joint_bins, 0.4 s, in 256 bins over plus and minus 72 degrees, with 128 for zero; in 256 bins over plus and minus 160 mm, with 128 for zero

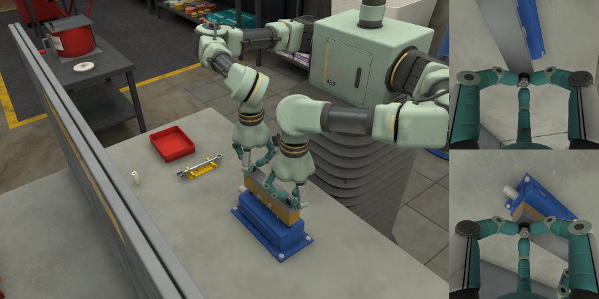R joints 101 8 -95 92 -112 104 133, 468 33 164, 0 0 -100, -13 99 0, 19, tips 0 -17 132, 15 9 132, -15 9 132. L joints 111 39 -109 110 -106 95 -130, 468 186 163, 0 0 -100, -98 -22 0, 19, tips 0 18 133, 15 -9 132, -15 -9 133. Torso joints 324. Base. Camera 893 621 777, -40 -69 -60, -83 55 -7

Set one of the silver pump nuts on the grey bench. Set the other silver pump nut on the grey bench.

128 128 128 128 128 128 129 34 128 128 128 128 128 128 128 128 128 128 128 128 128 128 128 127 34 128 128 128 128 128 128 128 128 128 128 128 128 128
